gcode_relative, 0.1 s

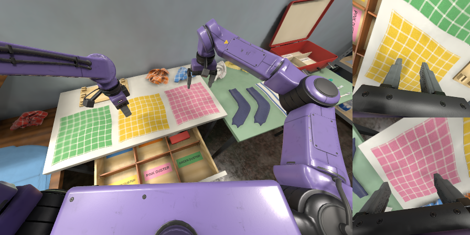R 553 -127 249, 0 -1 -100, -5 100 -1, 94. L 434 218 218, 0 0 -100, 80 60 0, 40. Base. Camera 121 -1 650, 53 -2 -85, -3 -100 0

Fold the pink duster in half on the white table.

T2 G91 G1 X0.6 Y0.0 Z0.0
M100 (base) 8.3 0.0 0.8
